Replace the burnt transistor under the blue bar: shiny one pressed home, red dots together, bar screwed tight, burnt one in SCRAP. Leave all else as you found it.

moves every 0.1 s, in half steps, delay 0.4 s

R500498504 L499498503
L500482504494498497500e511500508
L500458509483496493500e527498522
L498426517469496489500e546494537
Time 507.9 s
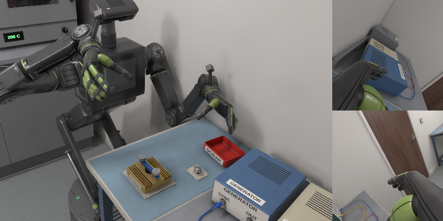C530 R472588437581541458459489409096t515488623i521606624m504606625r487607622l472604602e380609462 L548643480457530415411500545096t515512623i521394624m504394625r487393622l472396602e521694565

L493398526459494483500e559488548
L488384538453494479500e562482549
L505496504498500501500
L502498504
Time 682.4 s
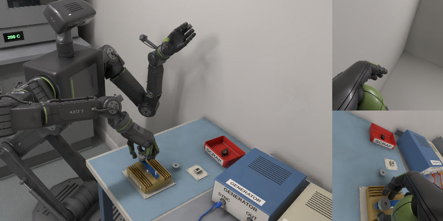C530 R487667459500600500599500516032t514523624i524571625m506570625r490540566l479539559e397609415 L510586530503467406433570474096t515512623i521394624m504394625r487393622l472396602e486694586

R498500501500400500500
R497498504499392498500t501502500i499497500m500498500
R498498505499392498500t501504500i499495500m500496500
R500498504500400500500i500495500m500496500
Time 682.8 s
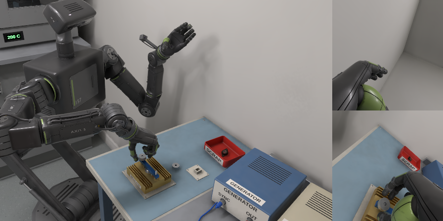C530 R487667459499600500577500563032t514523624i524571625m506570625r490540566l479539559e400621413 L510586530503467406433570474096t515512623i521394624m504394625r487393622l472396602e486694586

R499496503500424500500t500504500i500495500m500496500e568498532
R498498501498452501500t500503500i500496500m500496500
R497498499497484499500t500503500
R497500499497512499500t500499500m501500500
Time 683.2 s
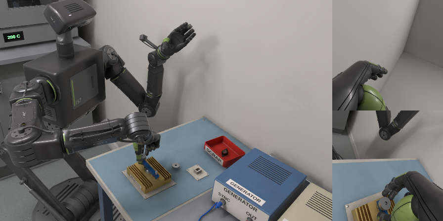C530 R487667459500600500512500599029t515525624i524568625m506569625r490540566l479539559e416628417 L510586530503467406433570474096t515512623i521394624m504394625r487393622l472396602e486694586

R497498499498544501500t500508498i499495498m500497498r500500499l500500499
R499498498500574500500t501515495i499492497m500494497r500500497l500500497e442496471
R500500500499596498500t502521493i498489496m499490496
R500498500499608498500t503522492i498487496m499490496r500500497e412488469
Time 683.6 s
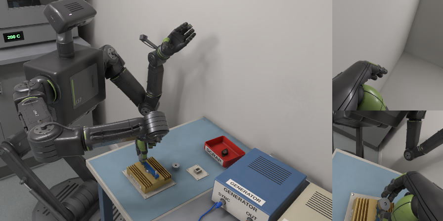C530 R487667459500600500476500597021t515528624i524564626m506564625r490540566l479539559e424628421 L510586531503467406433570473096t515512623i521394624m504394625r487393622l472396602e486694586

R498496501501606497500t503523492i498486496m500489496r500500497l501501498
R500498500501598497500l501501498e435468488
R500498500500592500500i498486495r500500497l501501498
R498496501500588500500t502522492i497487495m499490496r500500497l500500498
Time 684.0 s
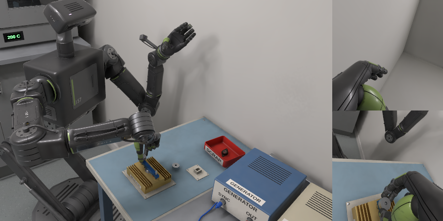C530 R487667459499600499532501595018t515531623i524563625m506563624r490540563l479539557e409626414 L510586530503467406433570474096t515512623i521394624m504394625r487393622l472396602e486694586

R499498503502586499500t502519494i498489496m499492497l500500498
R499498503502584499500t501516495i498490497m499493497r500501498l500500498e504470507
R501496502500586500500i498491497r500501498l500501498e523458513
R501498502500588500500t502513496i498492498m500495498
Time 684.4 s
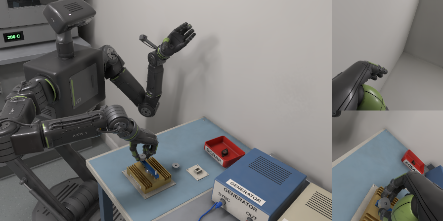C530 R487667459499600500586501551017t515531624i524563625m507563624r490540560l479540554e398620413 L510586531503467406433570474096t515512623i521394624m504394625r487393622l472396602e486694586

R501498502500596500500t502511497i498493498m500496499r500501499e562458529
R500498500500604500500t502514496i499492498m500495498l500501499
R500498500500610500500t502516495i499491497m500494498r499502499
R501498502500612500500t502518495i499489497m500492497e597466558
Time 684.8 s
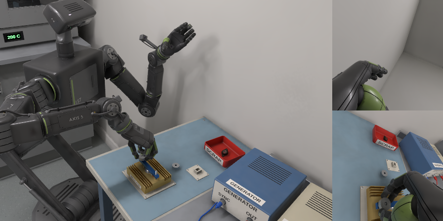C530 R487667459500600500600500499017t515530624i524563625m506563624r490541558l479541552e400615414 L510586530503467406433570474096t515512623i521394624m504394625r487393622l472396602e486694586

R499498503499608503500
R498498501499600503500t502515496i498492498m500494498e575478558
R499498503500574500500t501506498i499497499m500497499e548472549
R499498503500546500500t501499500i500501500m500501500e526470536
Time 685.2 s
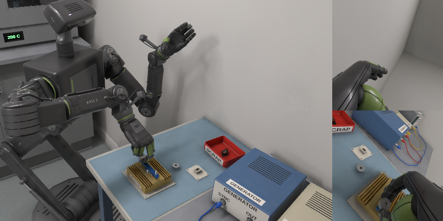C530 R487667459500600501572500431018t515530624i524562625m506563624r490542556l478542551e415607421 L510586531503467406433570473096t515512623i521394624m504394625r487393622l472396602e486694586

R496498502500522500500t501497500i500503500m500503500
R498498501500508500500t501495500i500505500m500504500
R498498501t501494500i500508500m500506500r500499504l500498503
Rt501496500i500507500l500499503
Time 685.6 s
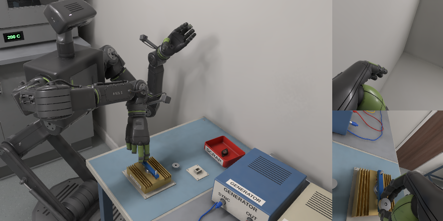C530 R487667459500600500512500401018t514529624i524562625m506563625r490543556l478542551e430601433 L511586531503467406433569473096t515512623i521394624m504394625r487393622l472396602e486694586

Ri500504500r501497504l500499503
Rr500499505l501498504
R498498501500490500500r500499505
R498498501500478500500l501499503
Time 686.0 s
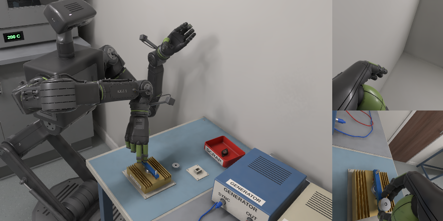C530 R487667459500600499501499400028t515525624i524567626m506568625r490542557l478542551e432599435 L510586531503467406433570473096t515512623i521394624m504394625r487393622l472396602e486694586

R497498499502452499500r500500502e467498476
R497498499502424499500r500500502l500500502
R496498500500402500500e425510447
R497498499500392500500l500500502
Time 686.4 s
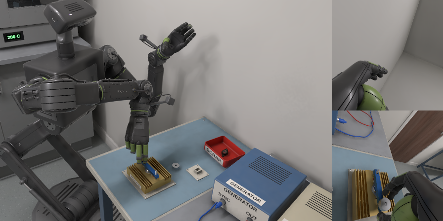C530 R487667459500600499506499400033t515523624i524571626m506571625r490540564l479539557e431599434 L510586531503467406433570473096t515512623i521394624m504394625r487393622l472396602e486694586

R497498499500390500500
R497498499500392500500e408540449
R500498500501400497500
R500498500501408497500
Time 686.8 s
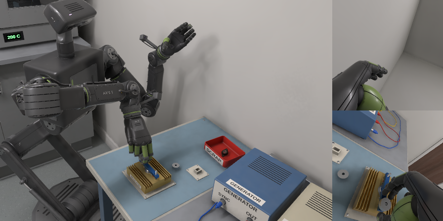C530 R487667459499600500561500421033t515522624i524571626m506571625r490540566l478539559e416602424 L510586531503467406433570474096t515512623i521394624m504394625r487393622l472396602e486694586

R500498500502414499500
R500498500502418499500
R500498500500422500500
R500498500499420498500e510540493
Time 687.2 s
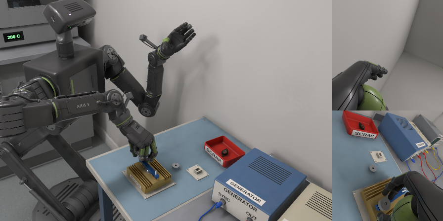C530 R487667459499600500597501477033t515522624i524571626m506571625r490540566l478539560e403608417 L510586530503467406433570474096t515512623i521394624m504394625r487393622l472396602e486694586

R500498500499414498500e528564492
R497500499500408500500
R498500501500400500500
R499498503499392498500t500501501i499497500m500498501
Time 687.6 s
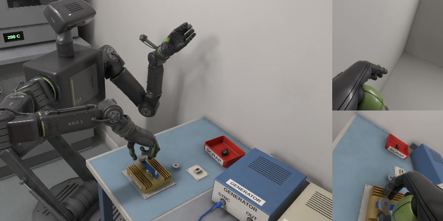C530 R487667459499600500593501537033t515522624i524571626m506571625r490540566l478539560e398615414 L510586530503467406433570474096t515512623i521394624m504394625r487393622l472396602e486694586

R500496504499392498500t500504501i499494500m500496501
R500496504500400500500t500504500m500495500
R499498503500422500500t500506500i500494500m500494500
R498498501498452501500t500502499i500499499m500498499
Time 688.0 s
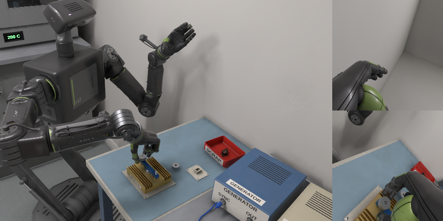C530 R487667459500600500541500591033t515522624i524571626m506571625r490540566l478539560e411627415 L510586530503467406433570474096t515512623i521394624m504394625r487393622l472396602e486694586

R496498500498484501500t500509498i500495499m500496498r500500499l501500499
R497498499497512499500t501518494i499491497m500493496r500500497l501500497
R498498501497544499500t502519494m500492496e466494482
R498498501500574500500i499491497m500491497r500500497
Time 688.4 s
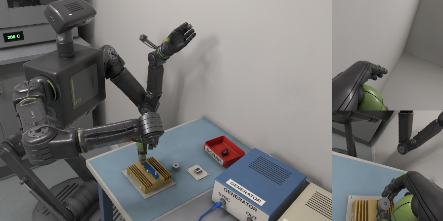C530 R487667459500600501482499598024t515526624i523566626m506566626r490540566l478539560e423629420 L510586530503467406433570473096t515512623i521394624m504394625r487393622l472396602e486694586

R498498501500596500500t503518494i498490497r500500497l501500497e417488466
R498498501499608498500t503519494m499491497
R498498501499606498500t503521492i498489496m499490496r500500497
R498498501502598499500t504524491i498487496m499489496r500500497l500500498e434472487
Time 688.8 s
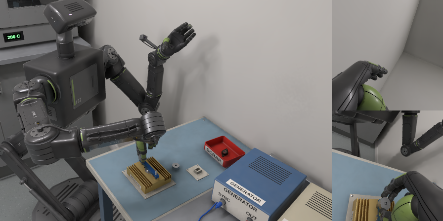C530 R487667459500600500495500600018t515531623i524564625m506563624r490540563l479539557e418628418 L510586530503467406433570474096t515512623i521394624m504394625r487393622l472396602e486694586

R498498501502592499500l500500498
R499496503500588500500r500501497
R499498503500584500500t503522492i498488496m500490496l500501498
R501498502500584500500t502520493i498489496m500491496
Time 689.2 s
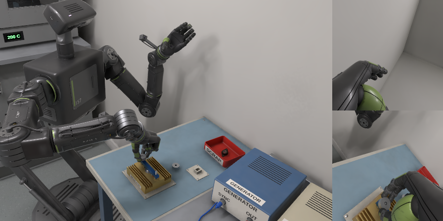C530 R487667459500600499558501582017t515531623i524563625m506563624r490540561l480539555e405626413 L510586530503467406433570474096t515512623i521394624m504394625r487393622l472396602e487694585

R499498503500588500500t502518494i498490497m500492497r499501499e523460513
R499498503500590500500t502517495i498491497m500493497r499501499l500501499
R499498503500596500500t503516495r500502499
R501498502500604500500t503515495i499492497m500494497e580458537
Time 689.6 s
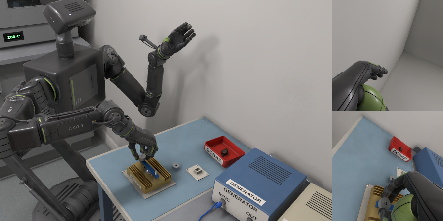C530 R487667459500600500595500530017t515531624i524563625m506563624r490540558l479540552e398620413 L510586530503467406433570474096t515512623i521394624m504394625r487393622l472396602e486694586

R501498502500610500500i499492498l500501500
R499496503500612500500t503517495m500493498
R499496503500608500500t503520493i498491497m499492497r499501500e589474558
R499498503499598503500t502518494i498491497m499493497e575466562
